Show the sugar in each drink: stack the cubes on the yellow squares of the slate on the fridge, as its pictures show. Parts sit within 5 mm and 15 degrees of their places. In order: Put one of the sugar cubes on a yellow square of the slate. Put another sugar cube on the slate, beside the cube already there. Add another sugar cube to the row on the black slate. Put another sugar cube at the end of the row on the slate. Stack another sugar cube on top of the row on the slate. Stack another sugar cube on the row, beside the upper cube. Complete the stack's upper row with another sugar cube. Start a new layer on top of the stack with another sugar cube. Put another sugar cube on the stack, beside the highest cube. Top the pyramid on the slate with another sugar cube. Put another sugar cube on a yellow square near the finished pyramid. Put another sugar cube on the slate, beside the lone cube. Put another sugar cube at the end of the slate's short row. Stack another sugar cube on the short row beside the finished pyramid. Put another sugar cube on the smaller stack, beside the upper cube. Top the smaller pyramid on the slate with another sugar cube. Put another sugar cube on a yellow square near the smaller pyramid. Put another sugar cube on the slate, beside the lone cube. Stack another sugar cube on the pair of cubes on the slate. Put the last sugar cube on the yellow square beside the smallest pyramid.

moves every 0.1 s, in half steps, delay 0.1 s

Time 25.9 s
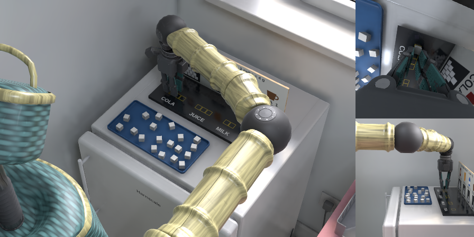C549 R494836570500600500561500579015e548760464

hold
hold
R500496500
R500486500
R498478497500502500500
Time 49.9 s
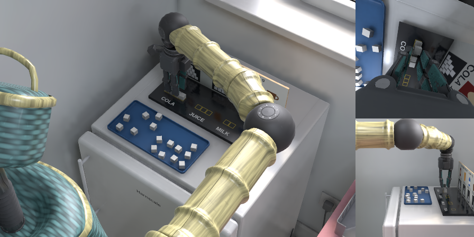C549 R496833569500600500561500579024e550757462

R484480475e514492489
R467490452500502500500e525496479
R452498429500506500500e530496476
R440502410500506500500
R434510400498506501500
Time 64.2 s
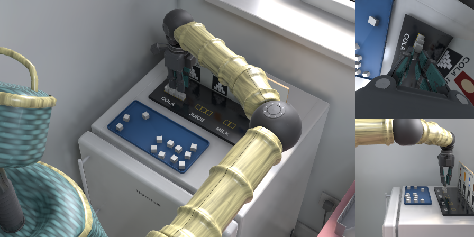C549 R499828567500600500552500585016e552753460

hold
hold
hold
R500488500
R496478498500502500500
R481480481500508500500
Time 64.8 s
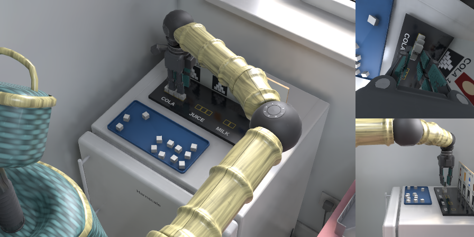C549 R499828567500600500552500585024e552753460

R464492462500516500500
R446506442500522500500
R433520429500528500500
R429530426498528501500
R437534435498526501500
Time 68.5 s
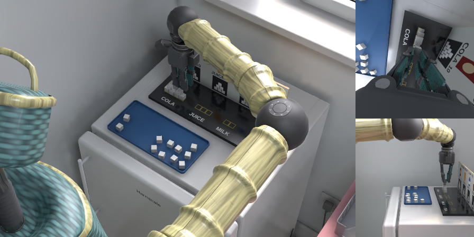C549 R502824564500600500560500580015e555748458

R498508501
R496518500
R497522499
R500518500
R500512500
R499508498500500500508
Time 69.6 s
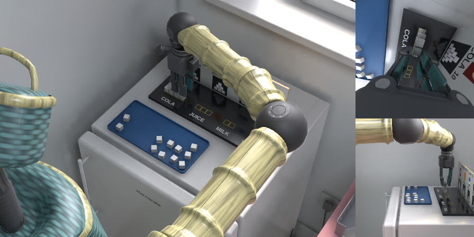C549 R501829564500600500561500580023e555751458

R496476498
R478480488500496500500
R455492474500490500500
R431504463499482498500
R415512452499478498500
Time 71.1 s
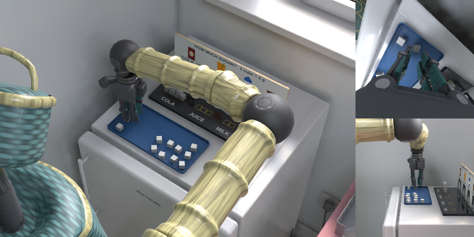C549 R463835544501600500532500595023e548750463

hold
R502512499
R501522497
R499520498
R500512500500500500490
hold
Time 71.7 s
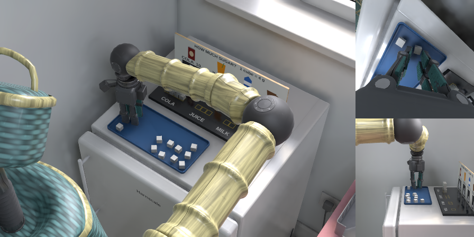C549 R463838543501600500532500595023e548752463

hold
hold
R500498500
R500482500
R501466502500502500500
R520458513500506500500
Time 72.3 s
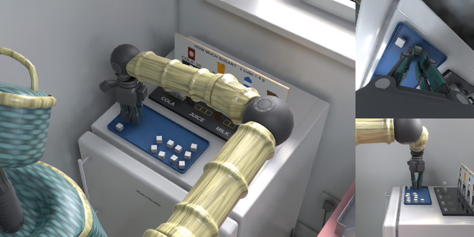C549 R463838543500600500532500595015e548751463

R542458525500510500500
R566454541501516502500
R583452552501520502500
R589460555500522500500
R587472554500522500500
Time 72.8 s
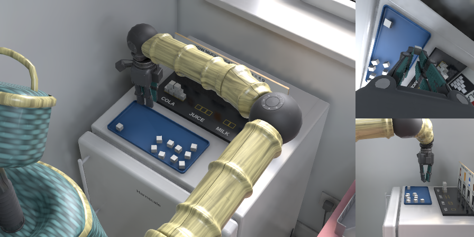C549 R477825552500600500544500590015e552745460

R580482551500520500500
R570490543502518499500e503510501
R551498532501512497500e500508500
R532504520502508499500e498504504
R515504512502504499500e498504504
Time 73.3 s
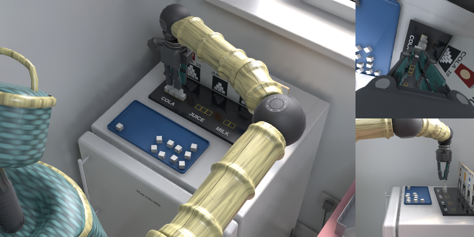C549 R498821564500600499558501581015e553746459

R506502506
hold
hold
R499500498
hold
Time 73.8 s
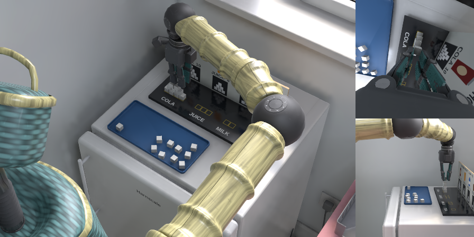C549 R500822566500600500560500580015e553746459

hold
R499508498
R499516498500502500500
R499516498
R500510500500500500508
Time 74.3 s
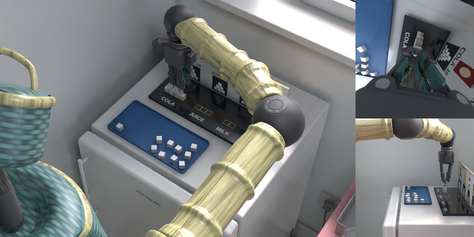C549 R500823565500600500560500580015e553747459

hold
hold
hold
R497498499
R497486499
R496476498
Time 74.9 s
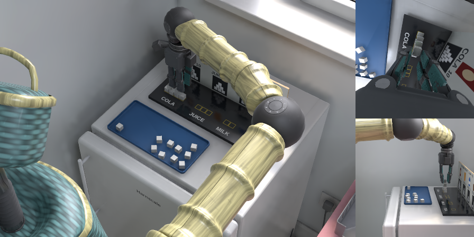C549 R500825565500600500560500580024e553748459

R483480485
R462494470
R439504453
R425510441500502500500
R419516436
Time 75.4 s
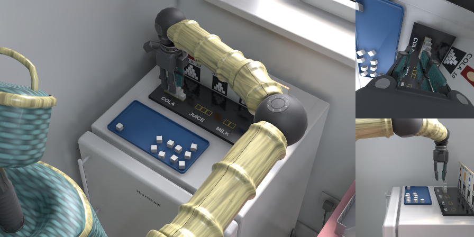C549 R492822559500600500560500580024e554745458

R419522436
R420528437
R421530439497502499500
R425532441
R436530448498500501500
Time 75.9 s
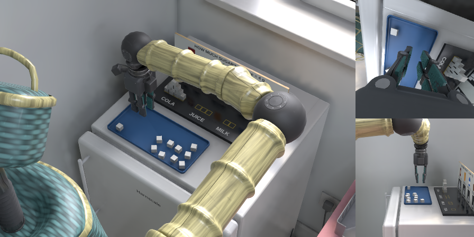C549 R469828542501600500562499579024e552743459

R455524462e494514509
R472518478e495516508
R484512489
R492508495
R499500498
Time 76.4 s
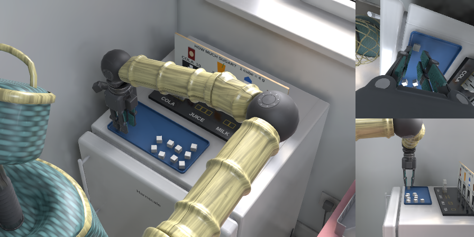C549 R458834533500600500562500579024e550746462

hold
hold
hold
R500510500
R500520500
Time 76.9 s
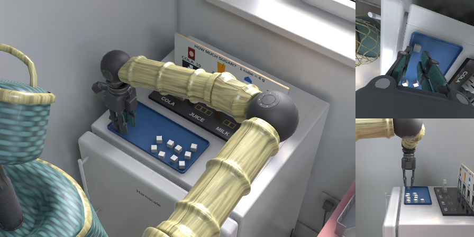C549 R457834533500600500562500579024e550746462

R500520500
R500514500500502500490
hold
hold
hold
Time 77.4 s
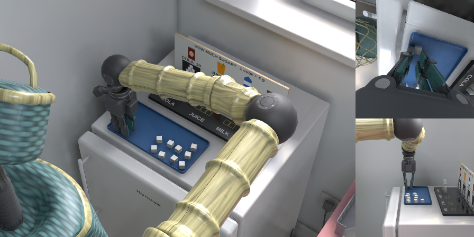C549 R458838533500600500562500578015e550748462

R500498500
R500482500
R504468502
R527472509
R556484517500498500500
R587490528
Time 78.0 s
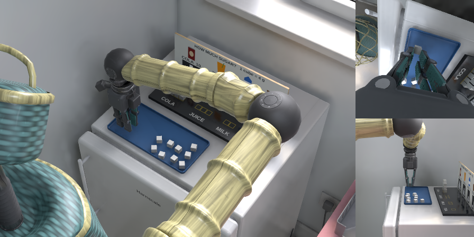C549 R462833534500600500562500578015e551746461

R607492534
R614494537e543506463
R615496538500498500500e540512465
R615500538
R612500538
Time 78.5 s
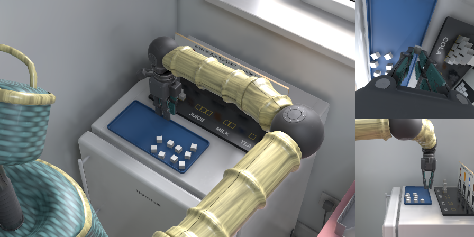C549 R489832543500600499561501579015e562747451

R604502533502498499500
R592504529
R566504522
R540504515
R519504507
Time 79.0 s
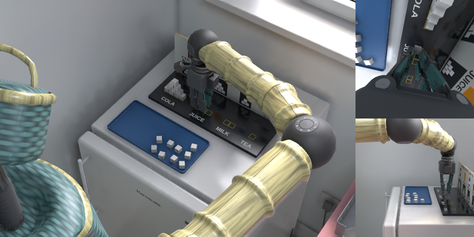C549 R516833552499600500560501580015e568749446

R508502502
R503500501
hold
hold
hold
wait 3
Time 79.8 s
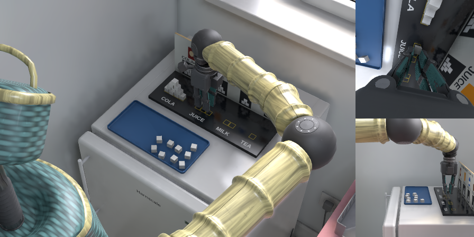C549 R518833552500600500560500580015e568749446

R497508499
R497516499
R499516498
R500510500500500500507
hold
hold
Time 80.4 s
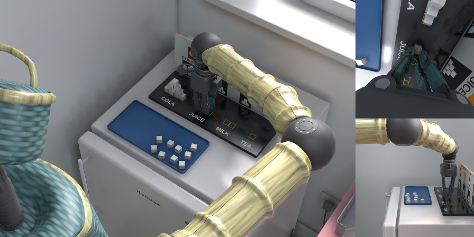C549 R518836552500600500560500580016e568751446

hold
R500498500
R500486500
R498476494
R494478473500494500500
R490488447500488500500
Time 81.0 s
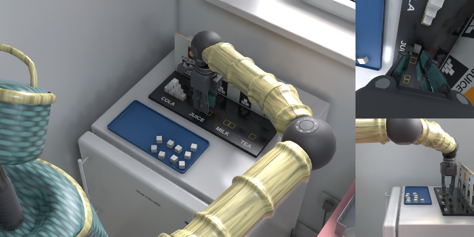C549 R518835552500600500560500580023e568749445

R486494419500480500500e542494450
R483496399498476501500
R481500391498474501500
R479504392498474501500
R480508401498476501500
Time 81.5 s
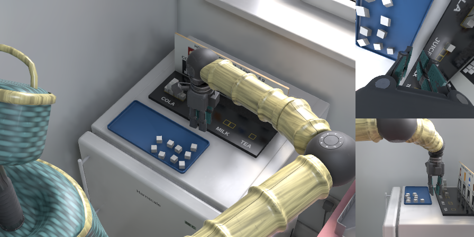C549 R514832529500600501544499590023e579746431

R483508414497478499500
R487508435497484499500e518502469
R490506459497490502500e513512480
R496506479497494502500e509508487
R499506491
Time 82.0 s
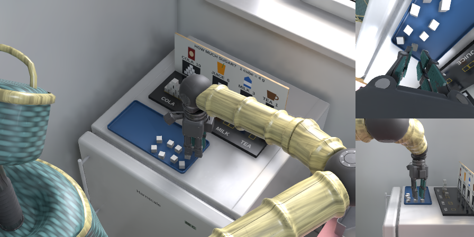C549 R510833509500600500528500596023e586745420

hold
hold
hold
R500512500
R499522498
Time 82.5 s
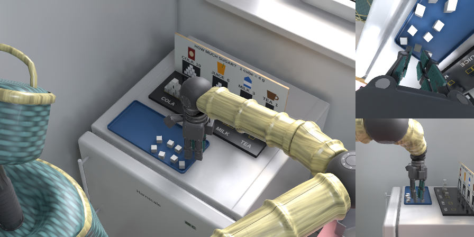C549 R510834508500600500527500596023e586746420

R498520501
R498512501
hold
R500502500
R500500500502500499491
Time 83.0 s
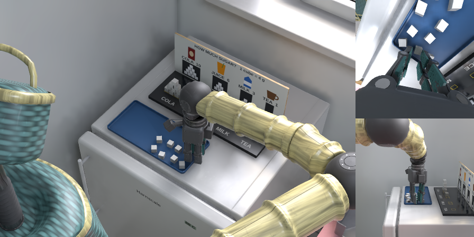C549 R510838508500600499527501596023e586748420

hold
hold
hold
R500496500
R500482500
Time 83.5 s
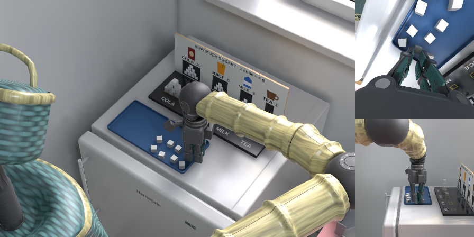C549 R510839508500600500527500596015e586748420

R500468504500502500500
R506470525500506500500
R512478549500512500500
R521484577500520500500e477500538
R527486594500524500500e472506546
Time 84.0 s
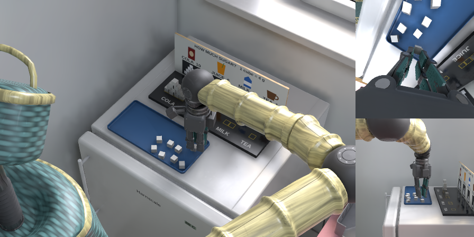C549 R512832515500600500534500594015e585744422

R528490600500526500500e467506552
R528494600502526499500e463506554
R527498594502524499500e464510551
R524502582502520499500
R517504560502514499500
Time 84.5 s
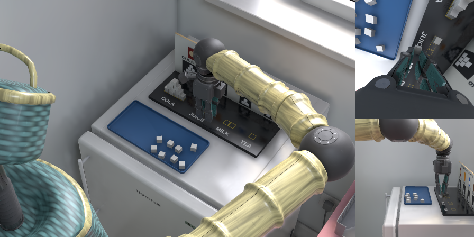C549 R520830541499600499555501584015e575746436

R510504538502510499500
R506504520
R503504508502502499500
R501502502
hold
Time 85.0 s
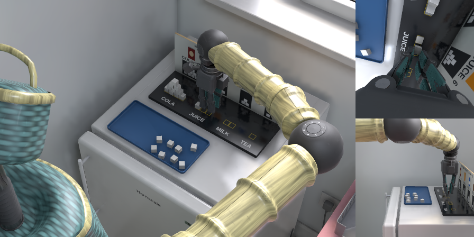C549 R522832549500600499560501580015e571748442

hold
hold
R500508500
R498516501500502500500
R498520501
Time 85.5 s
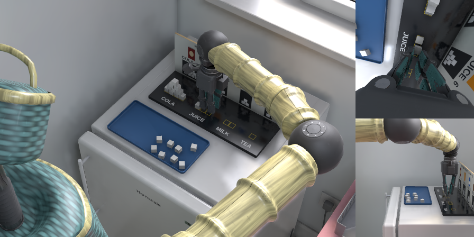C549 R522833549500600500560500580015e571748442

R500518500
R499514498
R499508498500500500508
hold
hold
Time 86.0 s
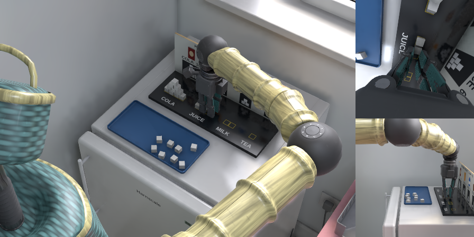C549 R522837549500600499561501579016e571750443

hold
R500498500
R500486500
R498476497500498500500
R493478474500492500500
R488488444500482500500
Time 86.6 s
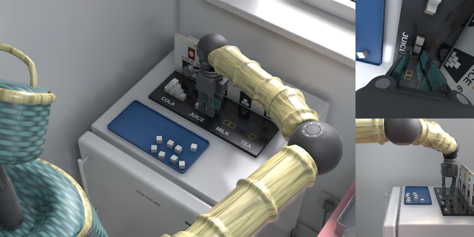C549 R522834549500600500560500580024e571749442

R483494414500472500500
R478498395500468500500e546494438
R475504395498468501500
R479510407498470501500
R483510433498478501500
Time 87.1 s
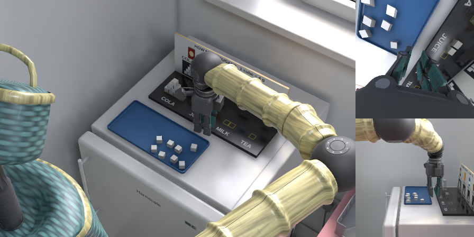C549 R517832526500600501539499592024e581746428

R489508457498486501500
R493508478
R497504492497498499500
R499502498
hold
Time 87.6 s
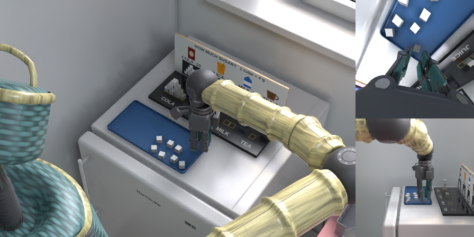C549 R514834515500600500527500596024e585745422

hold
hold
R500512500
R500522500
R500520500
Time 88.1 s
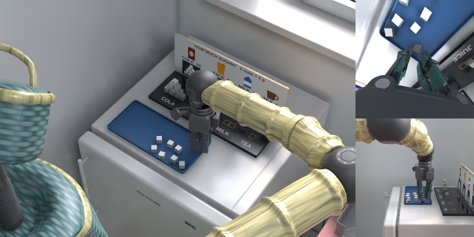C549 R514835515501600500527500596024e585746423

R500512500500500500490
hold
hold
hold
R499498498
R497482499
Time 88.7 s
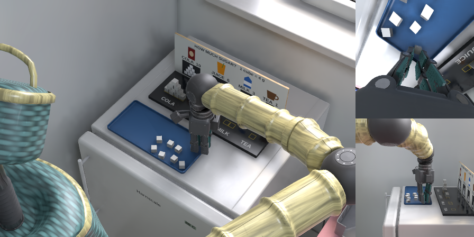C549 R514839515501600500527500596015e584748423

R500468504e503488493
R509468525500508500500e496492505
R518476550500518500500e489498519
R527482580500526500500
R534486597500532500500
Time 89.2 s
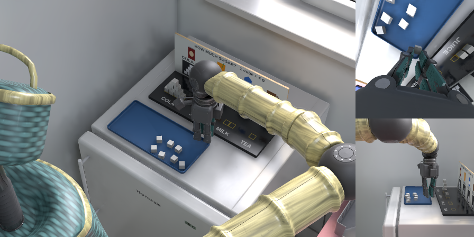C549 R517832523500600500536500593015e583746425

R532492596500532500500
R529498586502530499500
R521504563503522498500
R513504539502512499500
R508502521502506499500
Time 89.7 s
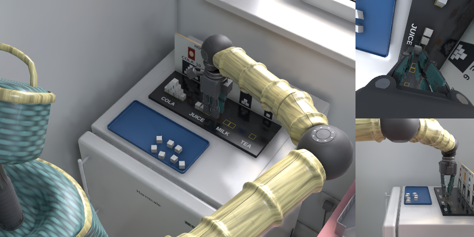C549 R525831544500600499558501581015e575747437

R502502511
hold
hold
hold
R501508497500502500500
R501516497
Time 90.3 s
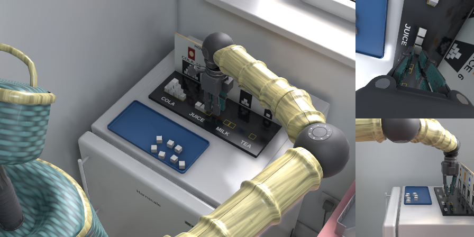C549 R526832546500600500560500580015e573747439

R500520500
R500518500
R500514500
R500510500500500500508
hold
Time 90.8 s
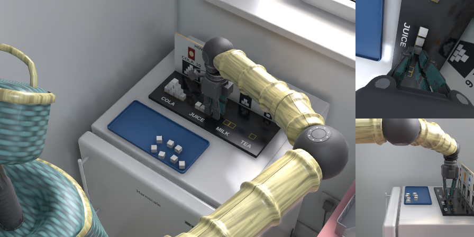C549 R526836546500600499560500580015e573749439

hold
hold
R499496498
R499486498
R496478498
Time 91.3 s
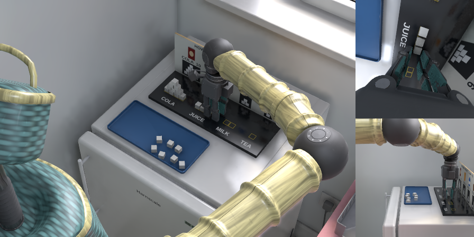C549 R526837546500600499560500580024e573750439

R485480481
R471486459500502500500e517492478
R457492437e521494473
R445496421500504500500
R442500416
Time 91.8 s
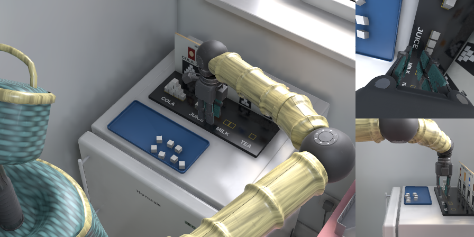C549 R521833540500600500561500579024e576747435

R440504417498502501500
R446510423498504501500
R453510433e513504482
R463508450
R478508469
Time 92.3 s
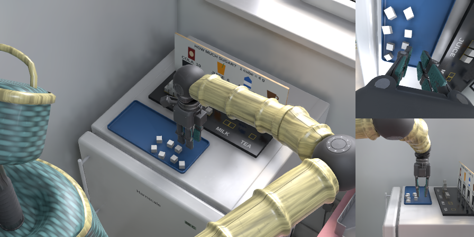C549 R506833518501600501563499577024e581744428

R488506484
R494504494498502501500
hold
hold
hold
